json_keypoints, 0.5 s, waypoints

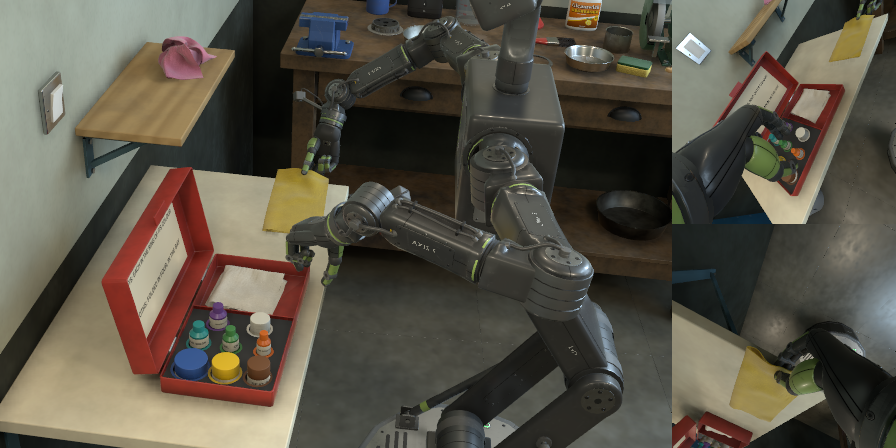R 442 -355 853, 24 94 -24, 3 -26 -97, 0, tips 16 40 124, 23 56 125, 7 55 125, -10 43 56, -22 42 51. L 339 337 1055, 8 -5 -100, -78 62 -9, 39, tips 15 -20 125, 23 -74 125, 6 -74 125, -10 -40 66, -22 -40 59. Base. Camera 210 1626 1965, 6 -84 -53, -99 -10 5
{"right": {"points": [412.6, -468.2, 882.3, 441.2, -352.9, 862.9, 441.8, -358.1, 843.3], "thumb": [15.5, 39.9, 123.6], "index": [23.4, 55.8, 125.3], "middle": [7.0, 54.6, 124.8], "ring": [-10.5, 42.5, 55.6], "little": [-22.1, 42.0, 50.7]}, "left": {"points": [329.5, 343.4, 1174.1, 315.6, 355.3, 1051.8, 361.9, 318.4, 1057.4], "thumb": [15.2, -19.8, 124.6], "index": [23.4, -74.2, 125.2], "middle": [6.5, -74.3, 125.2], "ring": [-9.7, -40.0, 66.0], "little": [-21.8, -39.6, 59.0]}, "base": [0.0, 0.0, 0.000]}

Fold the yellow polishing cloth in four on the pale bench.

{"right": {"points": [411.5, -452.8, 922.5, 440.8, -343.4, 881.5, 441.8, -352.2, 863.6], "thumb": [16.4, 54.7, 117.6], "index": [21.8, 47.4, 122.2], "middle": [5.8, 47.4, 121.3], "ring": [-10.8, 42.8, 55.2], "little": [-21.7, 42.0, 50.8]}, "left": {"points": [329.5, 343.5, 1174.0, 315.6, 355.4, 1051.8, 361.9, 318.5, 1057.4], "thumb": [15.2, -19.7, 124.6], "index": [23.3, -73.4, 125.2], "middle": [6.5, -74.2, 125.2], "ring": [-9.8, -40.0, 65.8], "little": [-21.4, -39.7, 58.5]}, "base": [0.0, -0.1, 0.000]}
